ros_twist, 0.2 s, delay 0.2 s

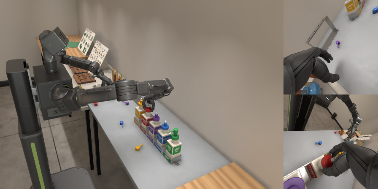R 540 -219 161, 0 0 -100, -42 91 0, 36, tips 13 13 104, 20 62 106, 6 61 105, -8 34 55, -18 33 50. L 453 269 89, 0 0 -100, -87 50 0, 45, tips 12 -11 104, 20 -68 105, 5 -68 106, -8 -34 55, -18 -33 50. Base. Camera -46 -1177 829, 43 78 -45, 88 -47 4

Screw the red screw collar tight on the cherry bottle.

right_twist: {linear: {x: 0.000, y: -0.008, z: 0.000}, angular: {x: -0.04, y: -0.02, z: -1.93}}
right_gripper: {position: 0.018}
right_thumb: {thumb_x: 0.003, thumb_y: 0.029, thumb_z: -0.012}
right_index: {index_x: -0.001, index_y: -0.020, index_z: -0.007}
right_middle: {middle_x: -0.003, middle_y: -0.019, middle_z: -0.007}
right_ring: {ring_x: 0.000, ring_y: 0.000, ring_z: -0.005}
right_little: {little_x: 0.003, little_y: 0.004, little_z: -0.007}
left_twist: {linear: {x: -0.001, y: -0.002, z: 0.001}, angular: {x: 0.00, y: 0.00, z: 0.00}}
left_gripper: {position: 0.045}
left_thumb: {thumb_x: 0.000, thumb_y: 0.000, thumb_z: 0.000}
left_index: {index_x: 0.000, index_y: 0.000, index_z: 0.000}
left_middle: {middle_x: 0.000, middle_y: 0.000, middle_z: 0.000}
left_ring: {ring_x: 0.000, ring_y: 0.000, ring_z: 0.000}
left_little: {little_x: 0.000, little_y: 0.000, little_z: 0.000}
cmd_vel: {linear: {x: 0.000, y: 0.000}, angular: {z: 0.00}}
